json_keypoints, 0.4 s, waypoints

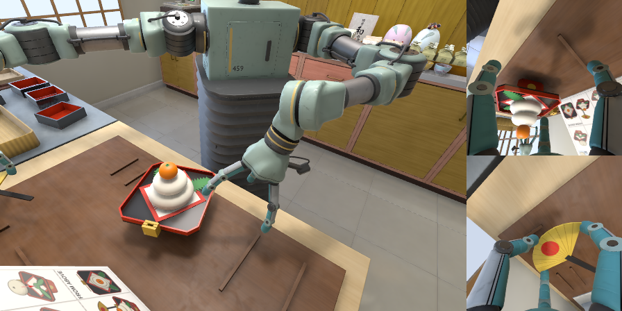R 335 -724 93, 0 0 -100, 40 92 0, 88, tips 0 -19 147, 59 35 146, -59 35 146. L 504 -124 124, -2 -38 -93, 90 40 -19, 142, tips 0 82 146, 71 -41 147, -71 -41 146. Base. Camera 825 -236 515, -75 20 -63, 22 97 5
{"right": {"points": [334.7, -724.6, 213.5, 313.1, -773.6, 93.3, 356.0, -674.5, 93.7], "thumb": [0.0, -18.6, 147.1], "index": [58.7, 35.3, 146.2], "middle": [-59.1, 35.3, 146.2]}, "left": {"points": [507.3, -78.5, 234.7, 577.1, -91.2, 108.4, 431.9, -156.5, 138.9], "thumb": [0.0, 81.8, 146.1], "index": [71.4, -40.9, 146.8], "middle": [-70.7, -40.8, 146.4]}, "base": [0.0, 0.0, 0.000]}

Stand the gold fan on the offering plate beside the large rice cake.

{"right": {"points": [345.7, -711.2, 239.7, 353.5, -757.1, 119.5, 337.6, -664.7, 119.8], "thumb": [0.0, -8.0, 142.4], "index": [53.8, 27.4, 147.2], "middle": [-53.7, 26.8, 147.2]}, "left": {"points": [507.3, -78.7, 234.8, 576.8, -91.5, 108.5, 431.8, -156.4, 138.9], "thumb": [0.0, 81.7, 146.1], "index": [71.3, -40.8, 146.9], "middle": [-71.6, -41.4, 146.5]}, "base": [0.0, 1.0, 0.000]}
